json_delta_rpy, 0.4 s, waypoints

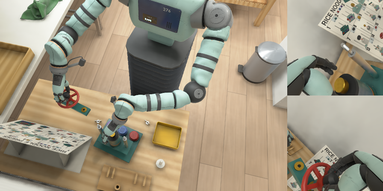R 530 -211 375, 0 0 -100, 99 16 0, 20, tips 14 20 104, 21 52 105, 6 53 105. L 554 -12 199, 0 1 -100, -96 27 0, 70, tips 13 2 105, 20 -83 105, 5 -80 105. Base. Camera 768 227 1164, -42 -17 -89, -41 91 1

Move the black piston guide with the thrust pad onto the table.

{"right": {"position": {"x": -1.2, "y": 0.1, "z": 1.8}, "rotation": {"roll": 0.7, "pitch": 0.4, "yaw": 0.1}, "grip": 0.06, "thumb": {"thumb_x": 0.9, "thumb_y": 20.5, "thumb_z": -5.8}, "index": {"index_x": -2.3, "index_y": -11.3, "index_z": -4.0}, "middle": {"middle_x": -0.6, "middle_y": -10.2, "middle_z": -4.8}}, "left": {"position": {"x": 0.0, "y": 0.0, "z": -18.0}, "rotation": {"roll": -0.1, "pitch": -0.1, "yaw": 0.0}, "grip": 0.72, "thumb": {"thumb_x": 0.0, "thumb_y": -5.9, "thumb_z": -0.1}, "index": {"index_x": 0.0, "index_y": 6.9, "index_z": 0.1}, "middle": {"middle_x": 0.0, "middle_y": 8.3, "middle_z": 0.7}}, "base": {"forward": 0.5, "left": -0.7, "turn_left": 0.0}}
